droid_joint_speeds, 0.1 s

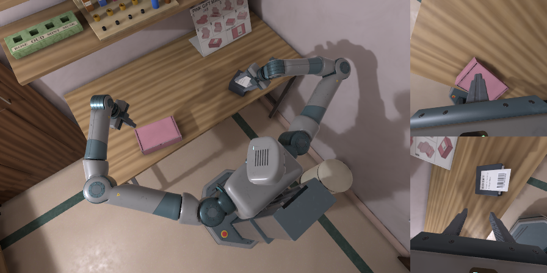R joints 115 74 -89 139 -90 80 -39, 492 -312 185, 49 16 -86, -83 -22 -52, 66. L joints 102 46 -87 84 -72 97 -102, 649 286 162, -5 -20 -98, 59 -79 14, 0. Torso joints 532. Base. Camera 41 302 1205, 30 -24 -92, -61 -79 1

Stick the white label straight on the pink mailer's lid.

[-0.17, 0.73, 0.05, -0.06, -0.03, -0.42, -0.96, 0.48, 0.00, 0.00, 0.00, 0.00, 0.00, 0.00, 0.00, 1.00, 0.000, 0.000, 0.000, 0.00]
